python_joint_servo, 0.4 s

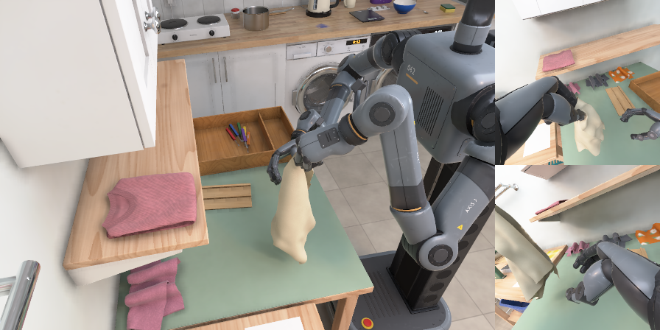R joints 4 59 -49 123 -15 -13 123, 464 -40 986, 8 86 -51, 99 -4 10, 43, tips 17 17 124, 26 76 125, 6 76 125, -15 76 121. L joints 26 20 -7 144 33 -115 57, 468 127 1192, 2 -42 -91, -100 -7 1, 0, tips 17 -42 124, 24 -53 126, 6 -46 123, -14 -43 56. Torso joints 736. Base. Camera 681 720 1699, -9 -76 -64, -99 16 -5
right.servo_j([0.076, 1.026, -0.859, 2.140, -0.261, -0.219, 2.139])
right.gripper.move(0.043)
right.move_thumb(0.017, 0.017, 0.124)
right.move_index(0.026, 0.076, 0.125)
right.move_middle(0.006, 0.076, 0.125)
right.move_ring(-0.015, 0.076, 0.121)
left.servo_j([0.450, 0.353, -0.128, 2.513, 0.584, -2.015, 0.992])
left.gripper.move(0.000)
left.move_thumb(0.017, -0.042, 0.124)
left.move_index(0.024, -0.053, 0.126)
left.move_middle(0.006, -0.046, 0.123)
left.move_ring(-0.014, -0.043, 0.056)
torso.move(0.736)
base.move(0.000, 0.000, 0.000)

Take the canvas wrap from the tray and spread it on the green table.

right.servo_j([-0.056, 0.781, -0.752, 2.057, -0.348, -0.235, 2.153])
right.gripper.move(0.041)
right.move_thumb(0.016, 0.017, 0.124)
right.move_index(0.026, 0.075, 0.125)
right.move_middle(0.006, 0.075, 0.125)
left.servo_j([0.474, 0.428, -0.225, 2.511, 0.478, -2.015, 1.191])
left.move_thumb(0.019, -0.064, 0.114)
left.move_index(0.023, -0.037, 0.119)
left.move_middle(0.006, -0.039, 0.119)
left.move_ring(-0.013, -0.042, 0.057)
